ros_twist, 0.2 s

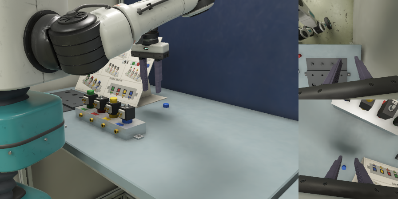R 555 -143 83, 12 -1 -99, 9 100 0, 44. L 420 420 136, 0 0 -100, 19 98 0, 46. Base. Camera -366 -581 339, 86 42 -28, 44 -90 1

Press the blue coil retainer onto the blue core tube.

right_twist: {linear: {x: 0.229, y: -0.059, z: -0.076}, angular: {x: -0.02, y: -0.17, z: 0.35}}
right_gripper: {position: 0.044}
left_twist: {linear: {x: 0.000, y: 0.000, z: 0.000}, angular: {x: 0.00, y: 0.00, z: 0.00}}
left_gripper: {position: 0.046}
cmd_vel: {linear: {x: 0.000, y: 0.000}, angular: {z: 0.00}}
